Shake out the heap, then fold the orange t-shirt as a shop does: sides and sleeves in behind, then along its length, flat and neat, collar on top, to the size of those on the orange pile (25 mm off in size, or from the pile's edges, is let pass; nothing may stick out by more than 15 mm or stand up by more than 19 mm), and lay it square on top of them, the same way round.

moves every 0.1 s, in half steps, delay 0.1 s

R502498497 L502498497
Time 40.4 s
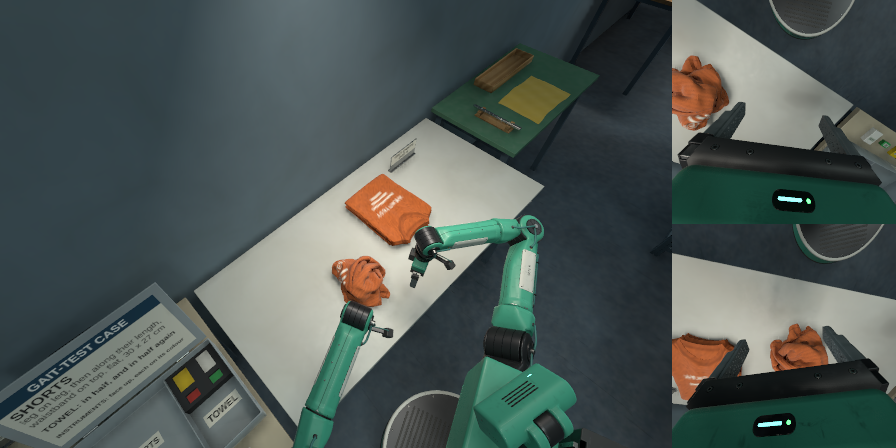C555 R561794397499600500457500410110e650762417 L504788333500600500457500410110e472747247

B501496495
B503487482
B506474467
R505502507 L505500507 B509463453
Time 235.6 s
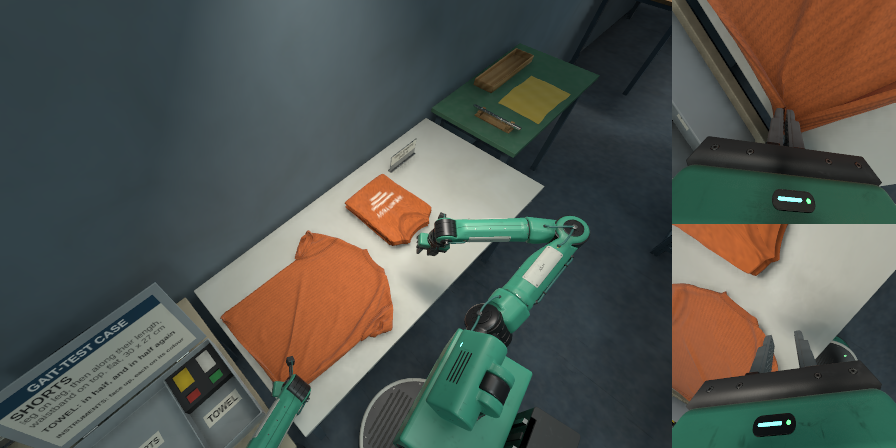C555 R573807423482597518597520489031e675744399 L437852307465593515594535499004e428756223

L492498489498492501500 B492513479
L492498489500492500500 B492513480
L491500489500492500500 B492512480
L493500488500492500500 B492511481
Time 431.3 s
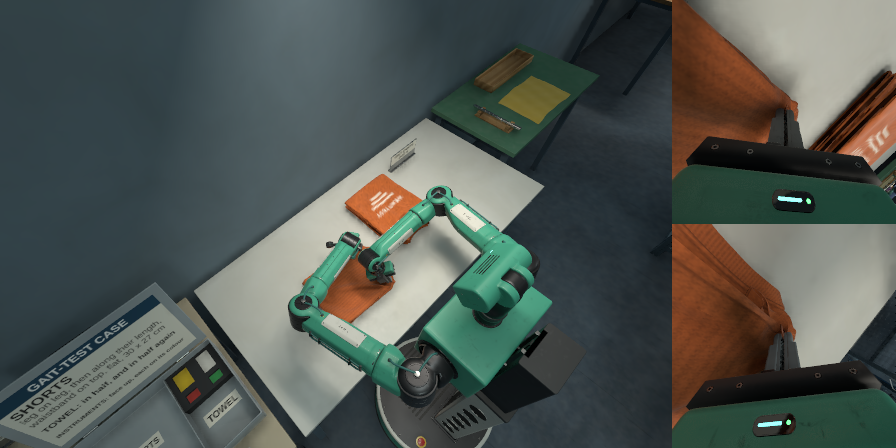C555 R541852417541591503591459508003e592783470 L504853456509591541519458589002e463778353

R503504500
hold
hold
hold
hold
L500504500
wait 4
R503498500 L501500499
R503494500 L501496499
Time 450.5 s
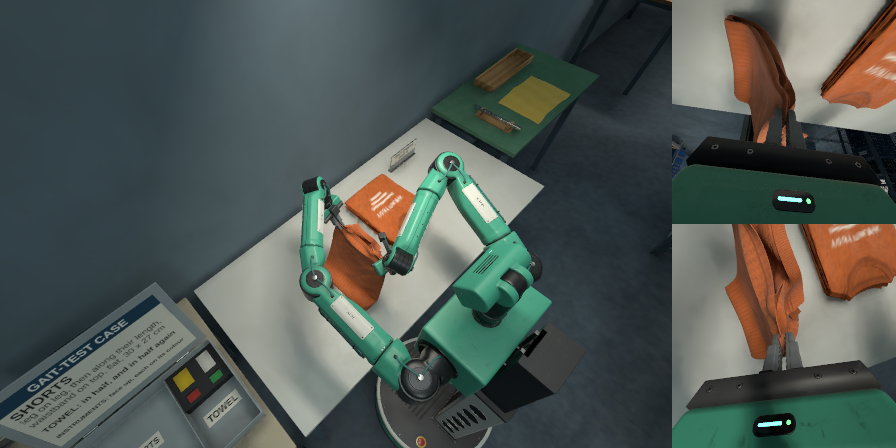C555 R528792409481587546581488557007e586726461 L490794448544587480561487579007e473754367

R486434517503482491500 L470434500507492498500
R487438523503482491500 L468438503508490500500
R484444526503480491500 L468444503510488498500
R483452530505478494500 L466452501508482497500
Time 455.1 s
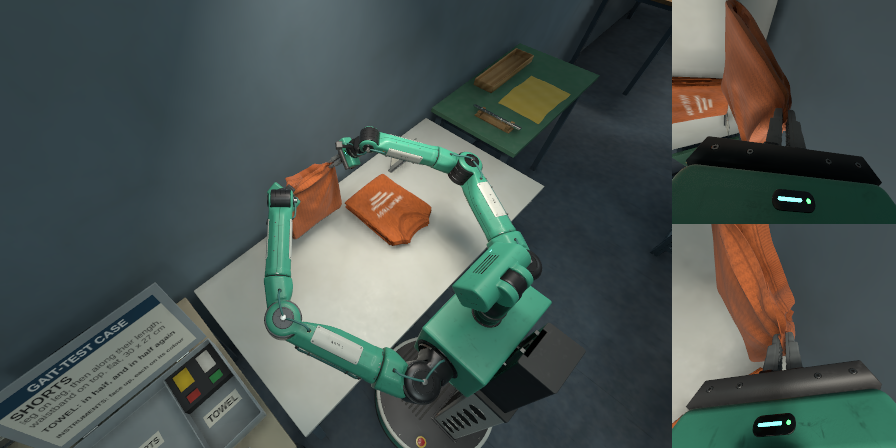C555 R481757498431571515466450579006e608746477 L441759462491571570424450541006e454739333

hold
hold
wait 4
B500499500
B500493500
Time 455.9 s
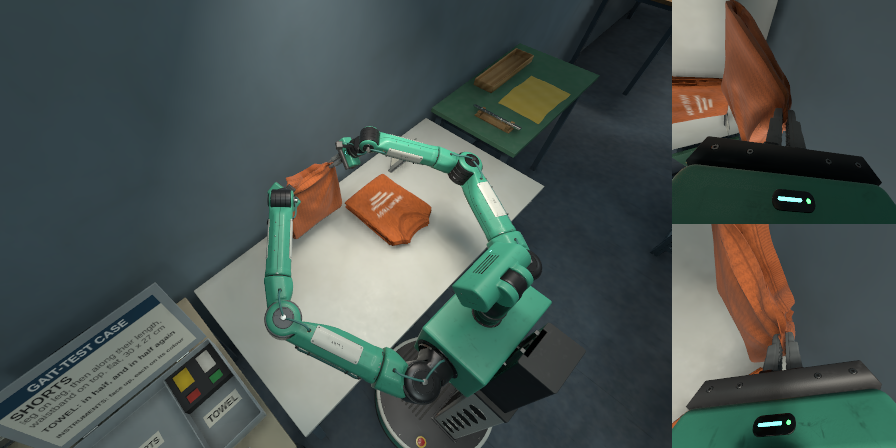C555 R481757498431571515466450579006e608745477 L441759462491571570424450541006e454739333

B500482500
B500471500
B500461499
R512498505 B500453499
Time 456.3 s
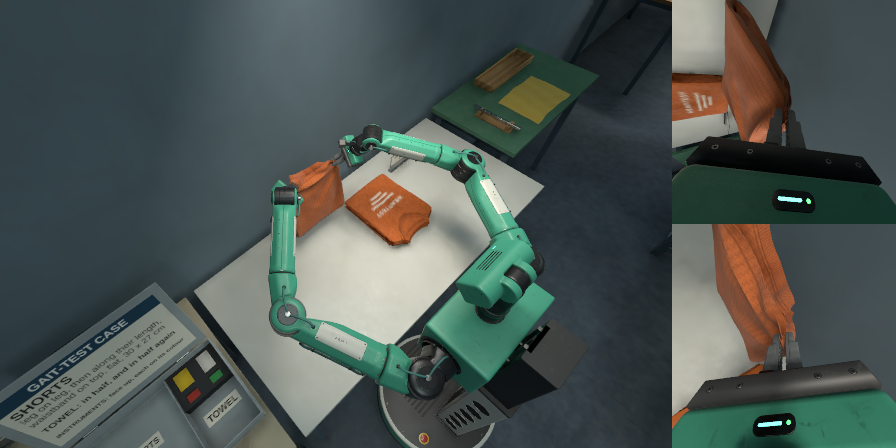C555 R487757504431571515465450579006e617746485 L448759468492571570424450541006e463739341

B500445499
B500441500
B500437500
B499434499
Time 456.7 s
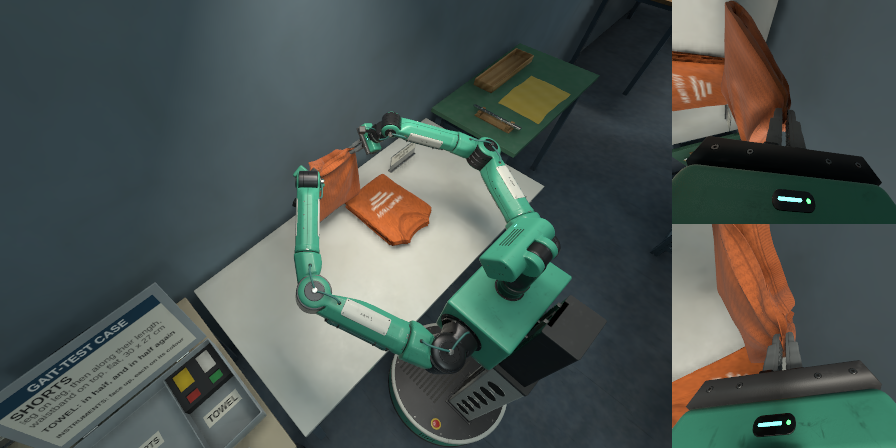C555 R506757522431571515466450579006e636745503 L467759486492571570424450541006e482739359

B499435499
L504496498 B500438499
B500442499
B500448499
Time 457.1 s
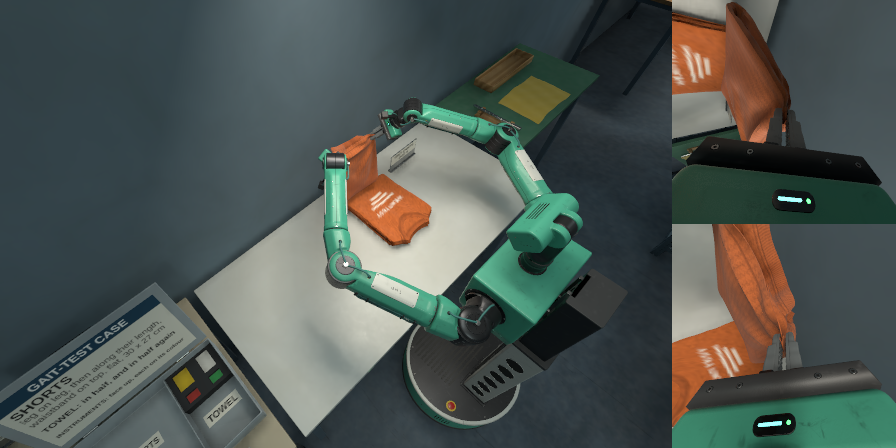C555 R528757542431571515466450580006e657745521 L489759505492571570424450542006e503739378

B500457499
B500465499
B500475500
B500486500
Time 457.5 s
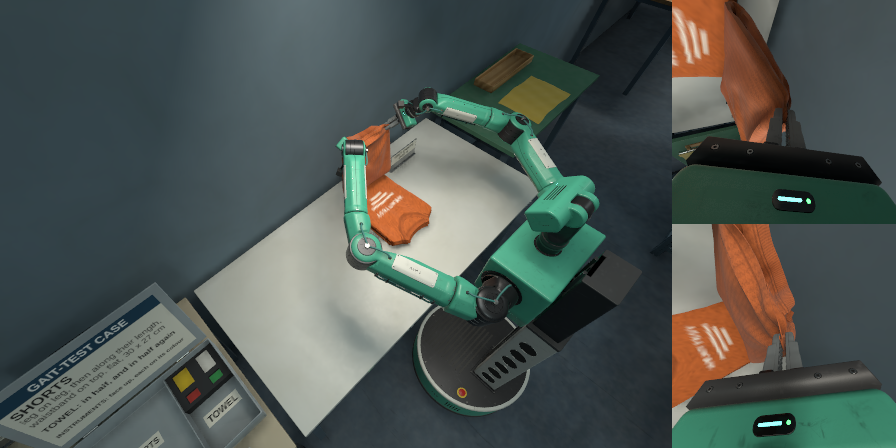C555 R542757554431571515466450580006e669745532 L502759518492571570424450542006e514739389

hold
hold
hold
hold
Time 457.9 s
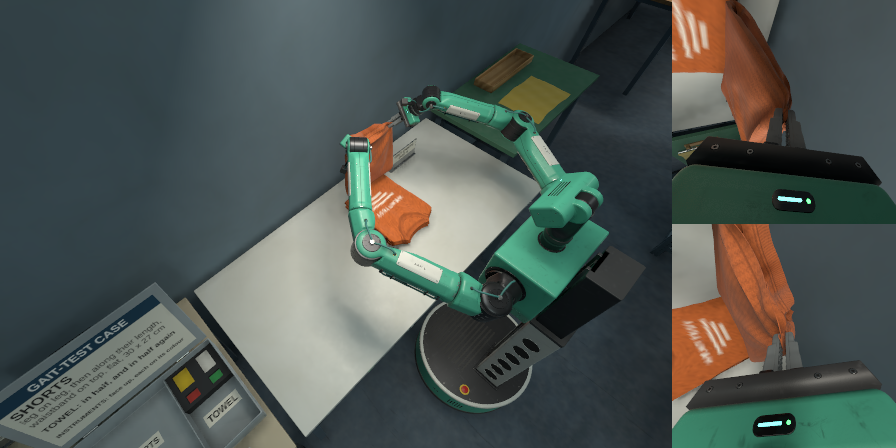C555 R543757555431571515466450580006e670745533 L503759519492571570424450542006e515739390

hold
hold
hold
hold
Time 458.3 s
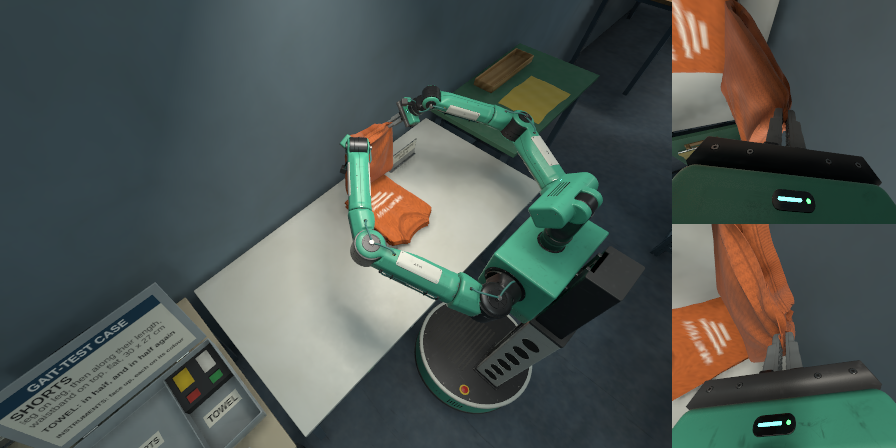C555 R543757555431571515466450580006e670745533 L504759519492571570424450542006e515739390

hold
hold
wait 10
R501498499 L501498499
R500500500 L499498499
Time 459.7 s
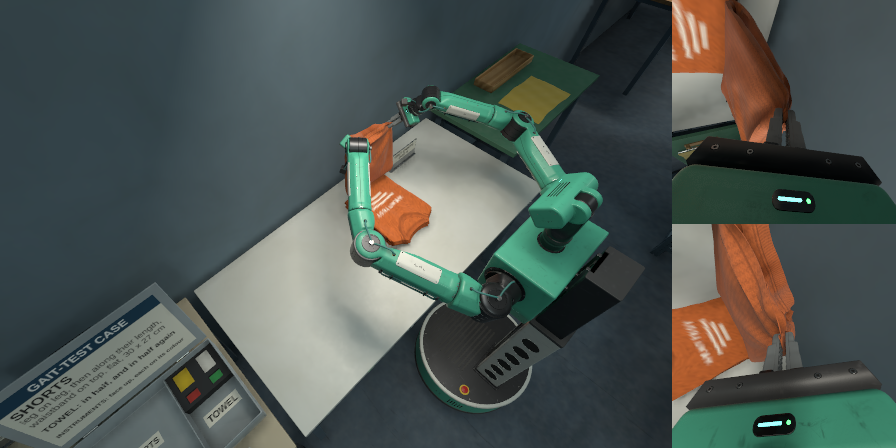C555 R543757555431571515466450580006e670746533 L503759519492571570424450542006e515739390

R496500502 L496500499
R492502503500498500500 L494502500500498500500
R487504505 L490504502
R488506508500498500500 L487506502500498500500
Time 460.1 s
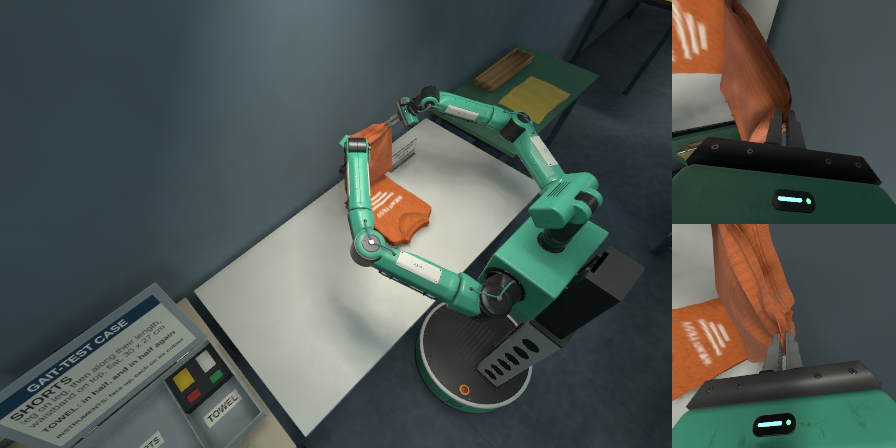C555 R541758556431571514465450580006e668746532 L502760520491571570424450541006e515740391

R485508508 L487508505500496500500
R485512508501498501500 L487510505
R485516511501496501500 L486512503501496501500
R485520511 L486516503
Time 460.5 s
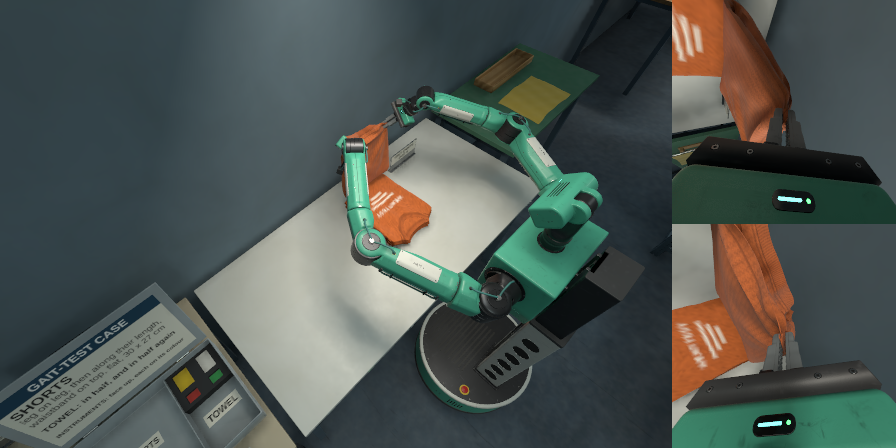C555 R538761559430571513464450579006e663748531 L498763521490571570423450540006e515741392

R485524508500498500500 L487524505500496500500
R488528508500498500500 L487530505
R490532505 L492532503503498500500
R496530502501496501500 L497530500
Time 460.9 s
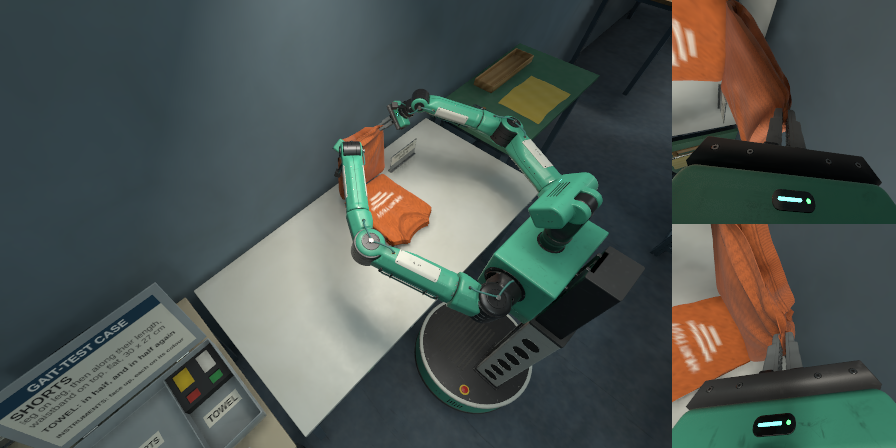C555 R534767561430571512463450578006e660752530 L495769523489571569422450538006e515745393

R508524488503494503500 L509524487504502501500
R523518475503494506500 L522518476506504503500
R535514465503494508500 L534514466507506504500
R542514460503494508500 L539514460507506504500
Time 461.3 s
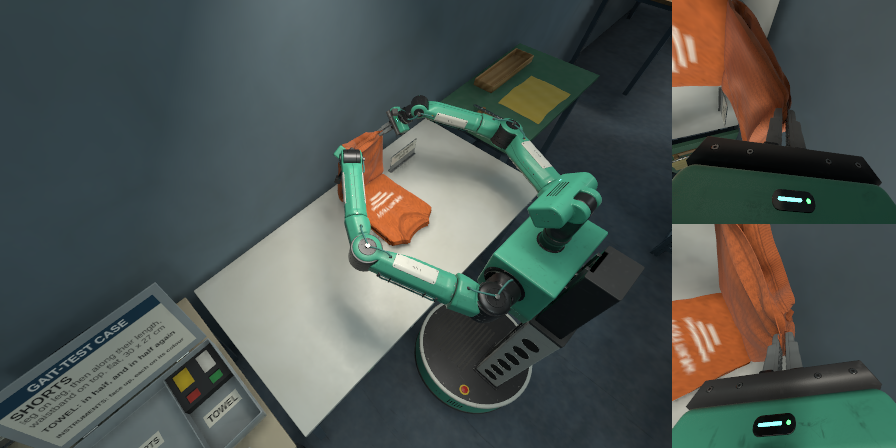C555 R536773558428568510461448576006e668756533 L498775520489568572423448538006e512748386

R541520461503494506500 L539518460506506503500
R535522465502494504500 L535522465506506503500
R531528466502494504500 L531530469506506503500
R530532470504496504500 L530534470503504503500
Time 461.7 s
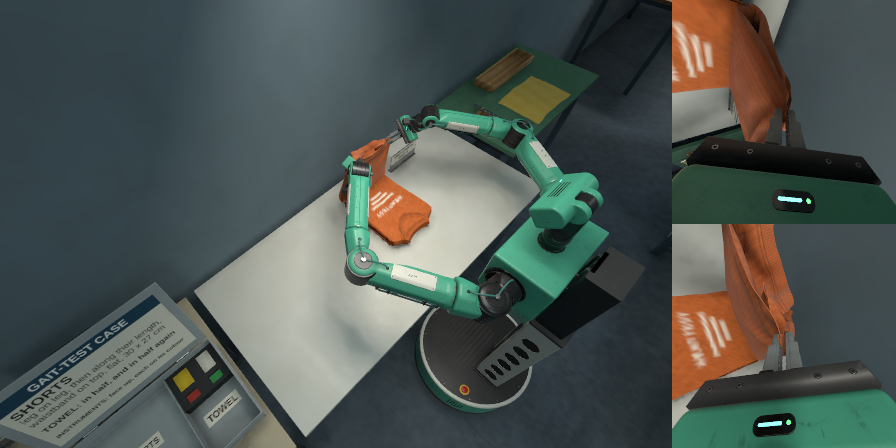C555 R544778550424565509461444573006e679760536 L506780511491564576427444538006e509751376

R529536472504496504500 L529536472503504503500e493512475
R530538470504496504500 L529536472504504504500
R530540470504496504500 L530540470504504504500
R530538470504494504500 L530542470504504504500
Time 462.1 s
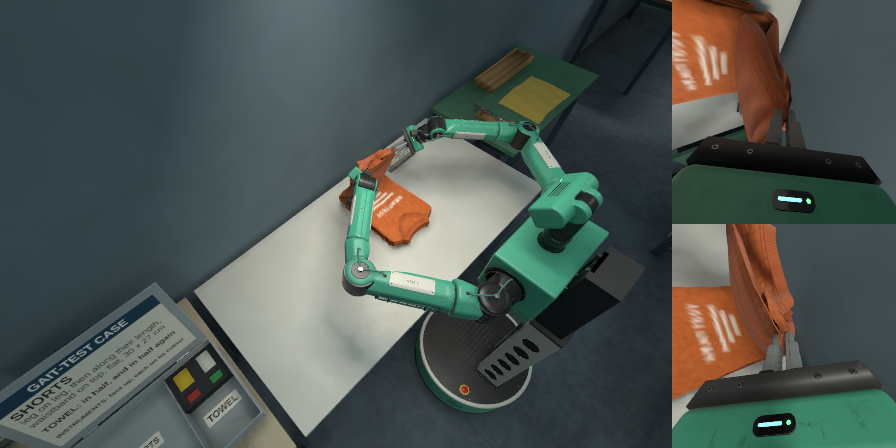C555 R551787544422562509461441570006e687765537 L512788505491562578429441539006e507754369

R530542470503494503500 L527540471504504504500
R530538470504494504500 L529538472503504506500
R531540469504494504500 L530540470503506506500
R530538470506494503500e530516500 L533538470503506506500
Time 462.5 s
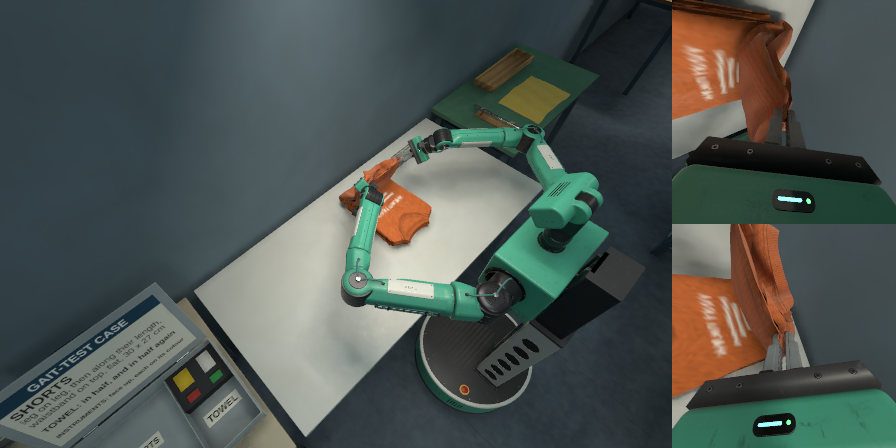C555 R557796538420559508460437567006e695770538 L518798499492560580433437540006e506760364

R528538469507494504500e525514499 L531538469503506506500e498554476
R528536469507494504500 L530538470503506506500e500572476
R528538469506494503500 L527540471505504507500e503570476
R530536470506494503500 L529538472505506507500e506562479
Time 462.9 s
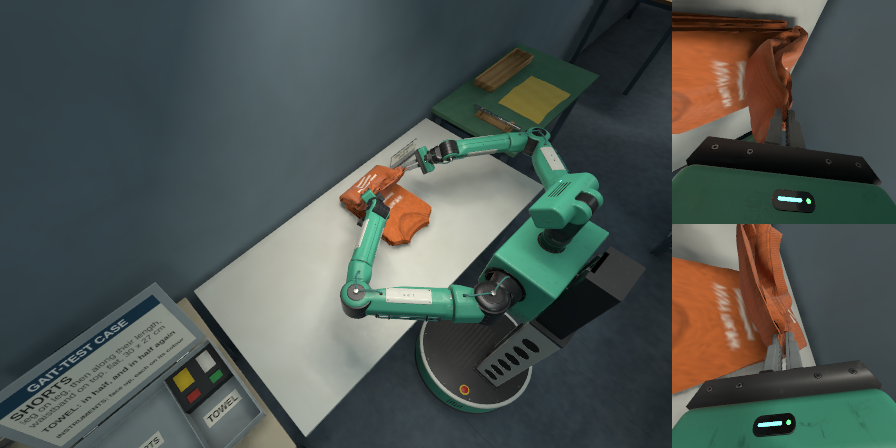C555 R563805531418557507459433562006e702774537 L525806493493557582437434541006e506773358

R530536470504494504500 L529536472503506506500e508558477
R529534472504494504500 L527536473504504504500e510558480
R527536473507494501500 L527536473503506508500e510554477
R526536475510492501500 L527536473502508510500e512548481
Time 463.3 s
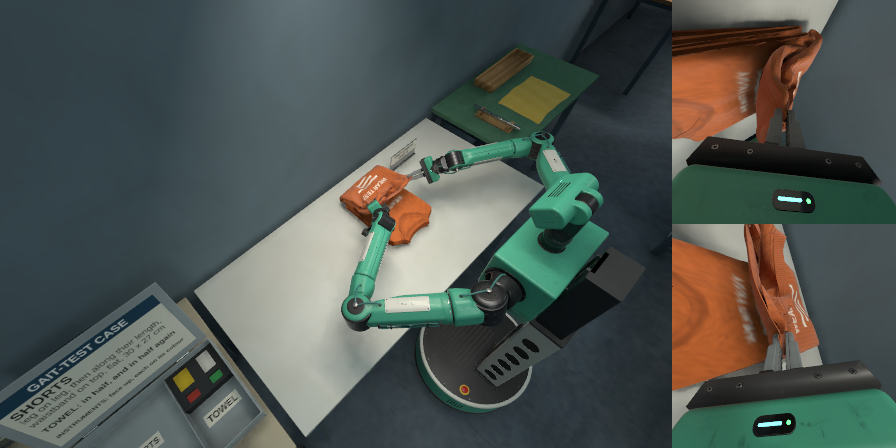C555 R569813525416554506458430558006e708779536 L531815487494555583442430542006e508785352

R526534475511490500500 L526534475500510508500e512544481
R526532475511490500500 L524532476500510511500e513544482
R526530475508490500500 L523532478500508511500e515542484
R524530476508492500500 L523530478499508510500e515540481
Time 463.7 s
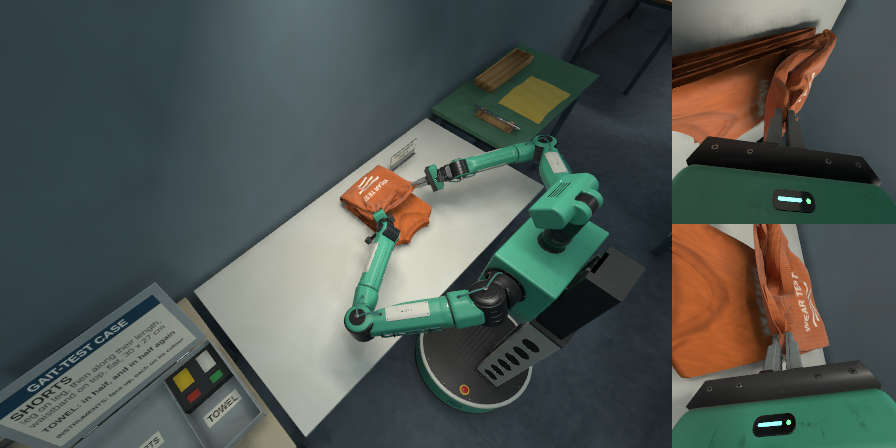C555 R574821520416554504455425549006e713782535 L536823481495554584451425545006e511795347

R522526479508492500500 L522528479500508508500e516540482
R520524481508492500500 L520526481500508508500e515536484
R518520481513492498500 L518522481498508511500e509522490
R518520481514492497500 L516518482498508514500e505508494
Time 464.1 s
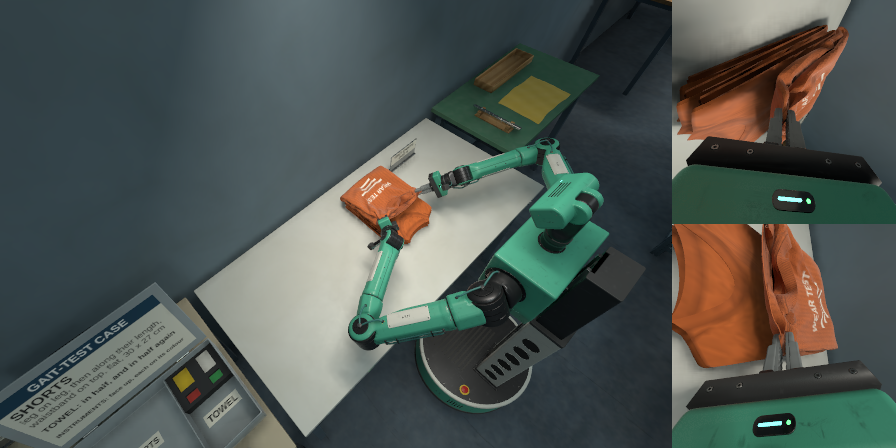C555 R579827516416554503452423541006e716785534 L540829477497554584459423548006e514802343

R516518482514492497500 L516516485498508514500
R514514485514492497500 L515514487496506513500
R514512488511494497500 L512512487496506513500
R512510490511494497500 L511510488498506511500
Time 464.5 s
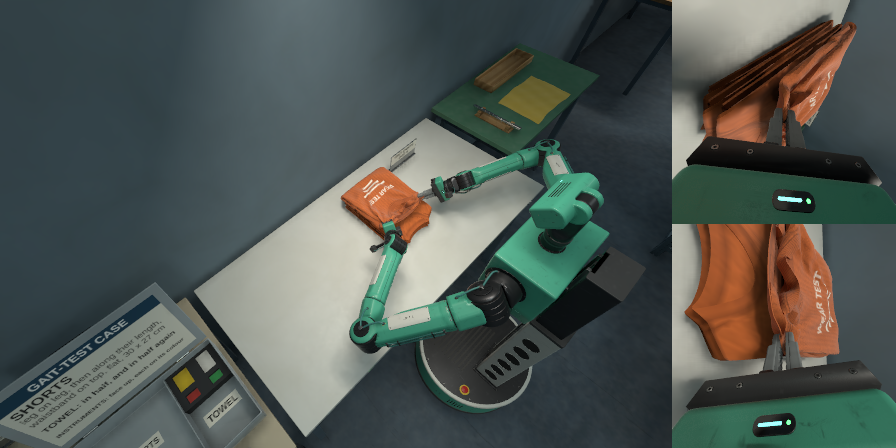C555 R582831513417556504448420530006e717785534 L543833474495556583470420552006e514802342

R509508490510494498500 L509508490498504509500
R507504493507496498500 L507506493497504506500
R505502494504498498500 L505504494499502504500
R504500496 L503500497499500504500
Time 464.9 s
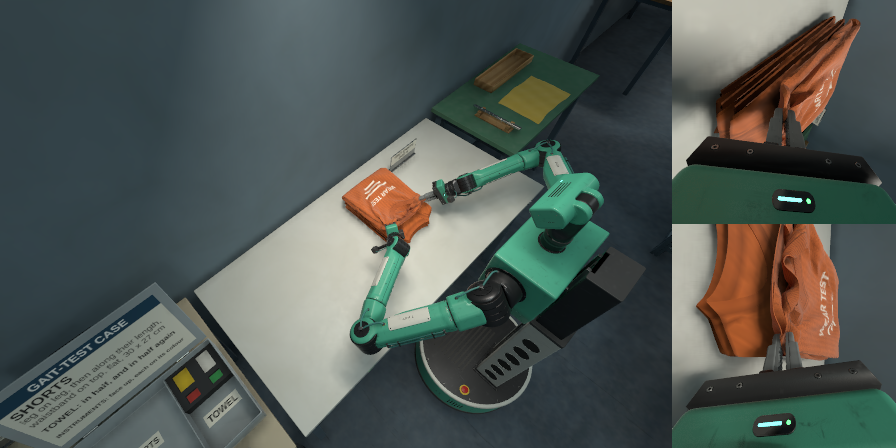C555 R583833511418557505446419523006e717786533 L545835473495557582477419554006e514803341

L503498497
hold
hold
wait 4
R503500497504498498500 L503500497
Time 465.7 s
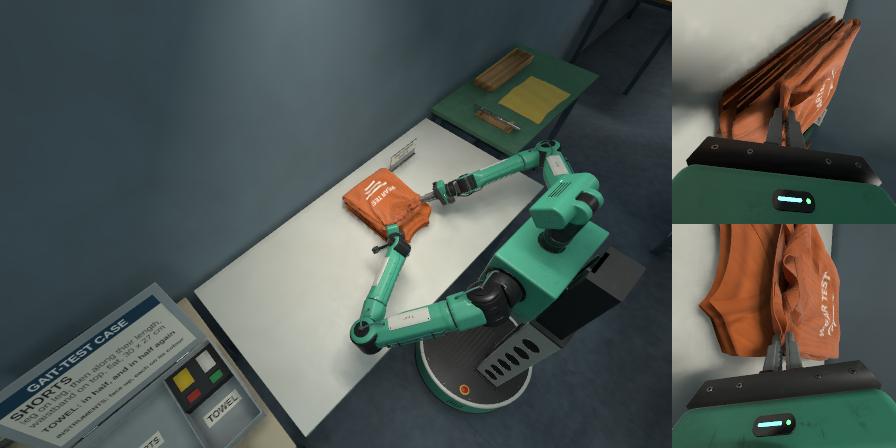C555 R584833511418557505446419523006e717786533 L545835472494557582478419555006e514803342

R504502496 L504502496497502503500
R505504494506498497500 L504504493497502506500
R507506493508498494500 L505506491496502507500
R507508490508496494500 L508508488495502509500
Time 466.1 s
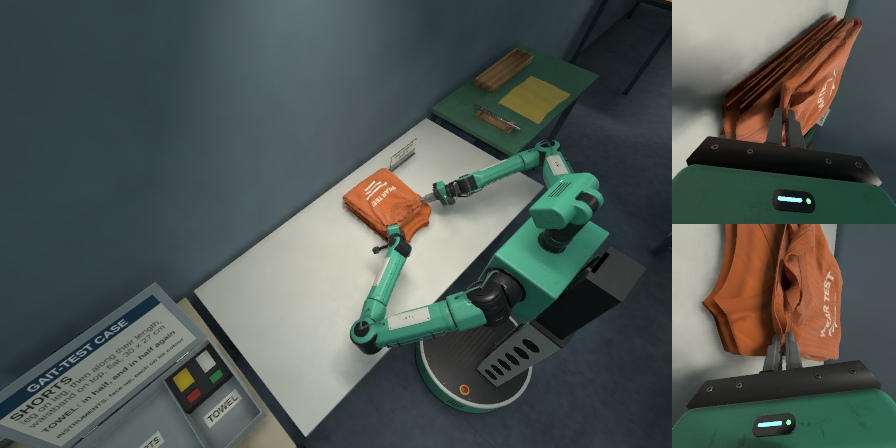C555 R584835510419559507443420518006e717786533 L546836471493559581481420557006e514803342

R507510487510496493500 L508510488495502509500
R507510487510498493500 L508510488493500507500e496496507
R507510487508498494500 L508510488492500509500
R508510488507498493500 L508508488493500507500
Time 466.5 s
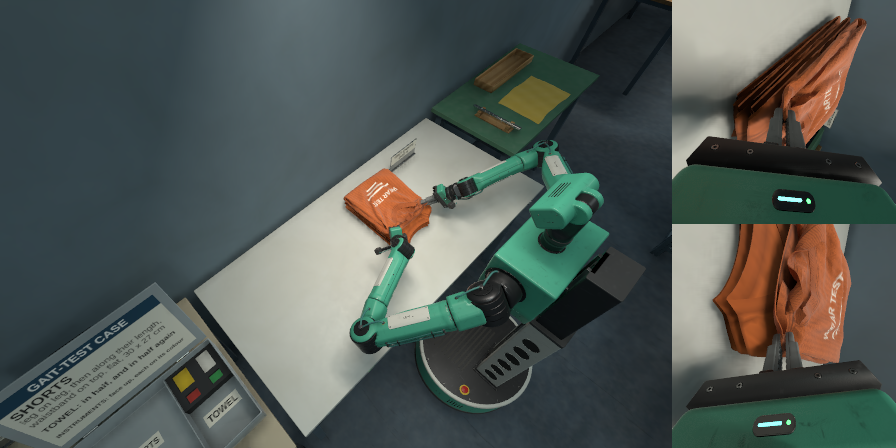C555 R585837508422562509439421512006e715787534 L547839469490562578486422561006e514802343

R508510488507498493500 L508508488495500506500
R507508490 L507506490496500504500
R504508493501498496500 L504506493496500502500
R504506496
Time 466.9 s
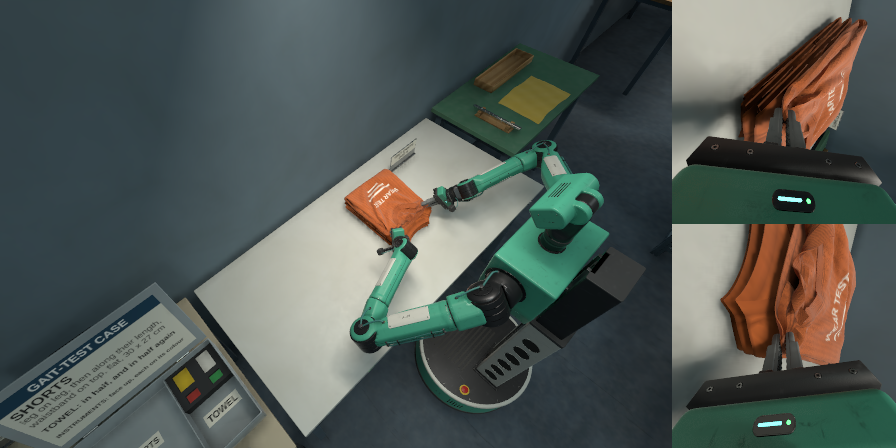C555 R586838507423563511437423509007e714787534 L548840468487563576489423562007e514803343

L503504497497500500500
R504506496500500497500
hold
hold
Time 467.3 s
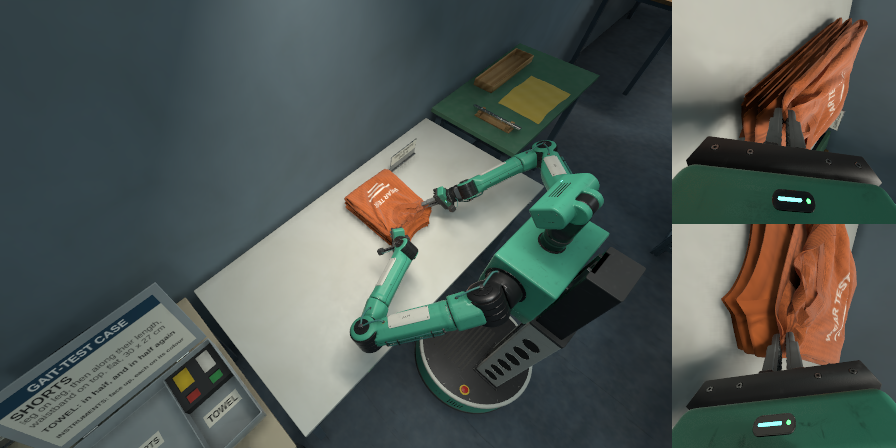C555 R586838507423563512437423508007e714787534 L548840468487563576489423562007e514803343

hold
hold
R501496496 L503496497
R501490496500500497515 L503490497497502500515
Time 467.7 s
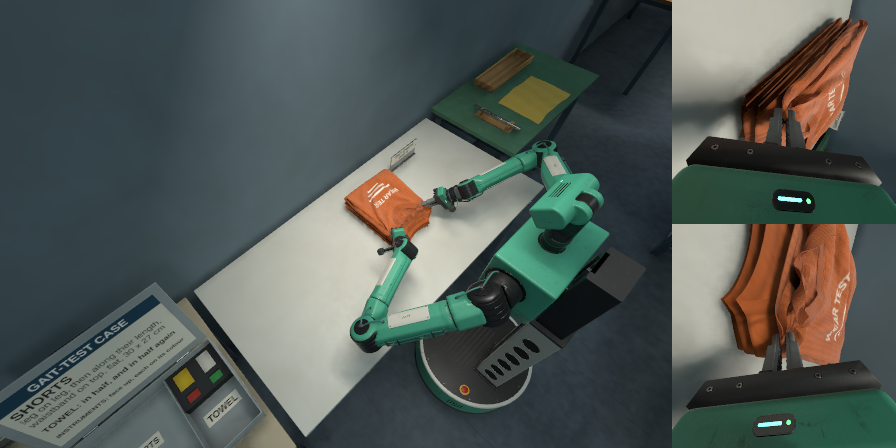C555 R586837507424563511437423509007e714787534 L548839468487563576489423563006e514803343

R503490497 L501490496
R503490497 L500490497
L501492499
hold
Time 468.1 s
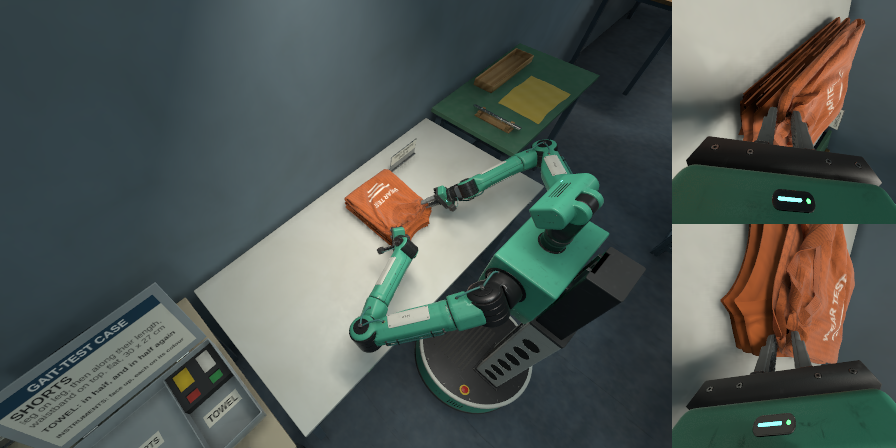C555 R587836506424564511436423509022e714786534 L548838467487564575490423564022e514802343

hold
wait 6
R500498500 L500500500
hold
hold
